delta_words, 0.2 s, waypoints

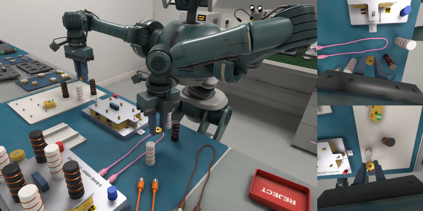R -295 331 814, 0 100 0, -84 0 55, 23. L 6 367 516, 0 100 1, 83 0 56, 23. Base. Camera 430, 1 49 87, 100 -3 0

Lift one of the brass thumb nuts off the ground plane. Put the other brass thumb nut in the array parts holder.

R left 30 down 30 away 30 tipaway 0 close 23 L right 20 down 30 near 20 ccw 6 close 23 B500500500
